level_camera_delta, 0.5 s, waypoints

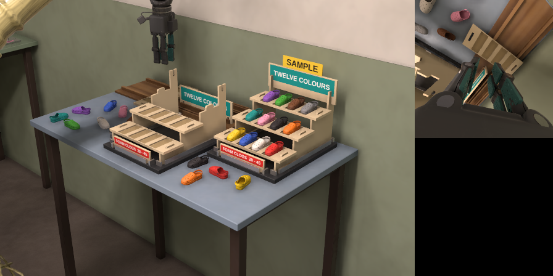R -155 608 1932, 0 100 -1, 45 1 90, 29. Base. Camera 793, -1 43 90, 100 2 0

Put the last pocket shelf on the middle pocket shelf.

R498612538500536499500 B500500500
